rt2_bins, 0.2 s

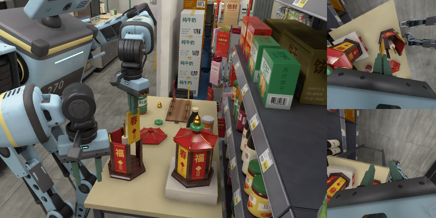R 468 -393 241, 0 0 -100, -80 -60 0, 39. L 448 -79 278, 0 0 -100, -91 42 0, 2. Base. Camera 810 -840 701, -28 85 -44, 95 32 2

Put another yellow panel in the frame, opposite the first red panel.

0 128 128 128 128 128 128 164 128 128 117 128 128 128 255 128 128 128
